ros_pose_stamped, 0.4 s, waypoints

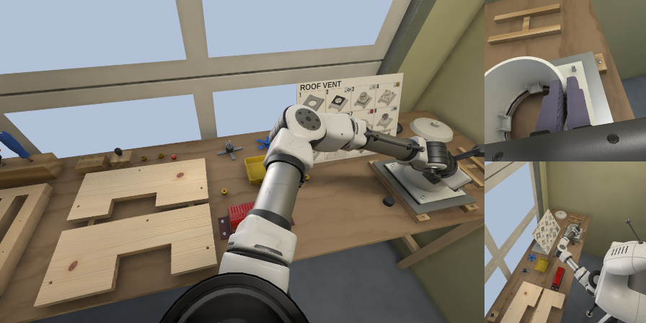R 585 -676 112, 8 -81 -58, -99 -11 1, 6. Base. Camera 249 -7 605, 68 -6 -73, -9 -100 0
pose: {position: {x: 0.5850, y: -0.6760, z: 0.1120}, orientation: {x: 0.663, y: -0.590, z: 0.340, w: 0.310}}
gripper: {position: 0.0061}
base: {forward: 0.0000, left: 0.0000, turn_left: 0.000}

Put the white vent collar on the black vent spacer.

pose: {position: {x: 0.5853, y: -0.6761, z: 0.1120}, orientation: {x: 0.663, y: -0.590, z: 0.340, w: 0.310}}
gripper: {position: 0.0261}
base: {forward: -0.0002, left: -0.0002, turn_left: 0.000}
